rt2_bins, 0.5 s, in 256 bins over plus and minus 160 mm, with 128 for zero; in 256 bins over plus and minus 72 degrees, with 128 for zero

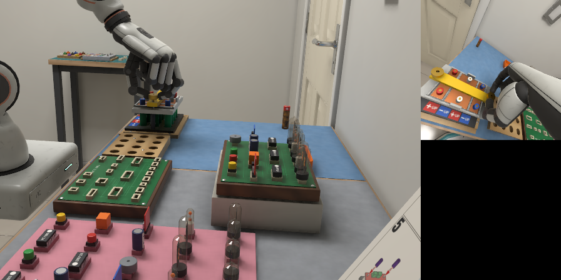R 379 200 91, 0 0 -100, 99 -11 0, 9, tips 24 44 154, 25 85 156, 9 64 89, -14 61 79, -31 59 73. Base. Camera 610 -862 338, -8 95 -31, 100 9 4

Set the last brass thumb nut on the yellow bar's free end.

0 128 128 125 128 128 128 255 128 128 128 128 128 128 128 128 128 128 128 128 128 128 128 128 128 128
